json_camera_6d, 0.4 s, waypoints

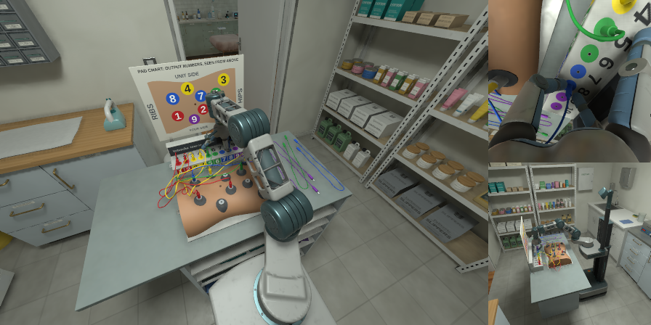R -84 -83 914, 10 64 76, -8 -76 65, 21, tips 0 -20 158, 124 0 138, 0 20 158, -122 0 139. Base. Camera 1569, 0 -70 -71
{"arm": {"position": [-0.084, -0.083, 0.914], "rotation": [-0.992, 0.124, 0.022, -0.080, -0.756, 0.650], "gripper": 0.021, "thumb": [0.000, -0.020, 0.158], "index": [0.124, 0.000, 0.138], "middle": [0.000, 0.020, 0.158], "ring": [-0.122, 0.000, 0.139]}, "base": [0.000, 0.000, 0.000]}

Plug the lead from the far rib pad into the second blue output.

{"arm": {"position": [-0.063, -0.128, 0.869], "rotation": [-1.000, -0.008, 0.011, 0.013, -0.711, 0.703], "gripper": 0.020, "thumb": [0.000, -0.019, 0.157], "index": [0.125, 0.000, 0.138], "middle": [0.000, 0.020, 0.158], "ring": [-0.124, 0.000, 0.138]}, "base": [0.000, 0.000, 0.000]}
